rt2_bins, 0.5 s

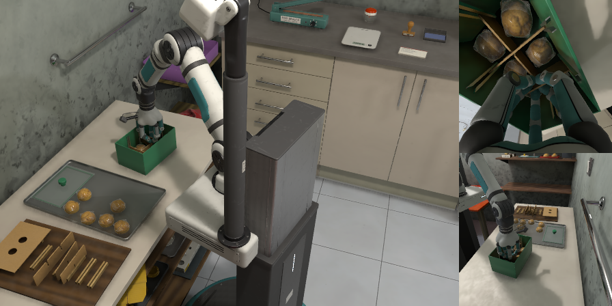R 596 -190 72, -1 0 -100, 6 -100 0, 9, tips 0 -12 145, 13 -6 145, 8 10 146, -8 10 146, -12 -6 146. Base. Camera -548 920 1223, 45 -65 -62, -82 -57 0

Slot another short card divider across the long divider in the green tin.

0 128 128 128 128 128 128 213 128 121 130 137 125 130 134 136 130 123 136 130 119 125 130 128 128 128
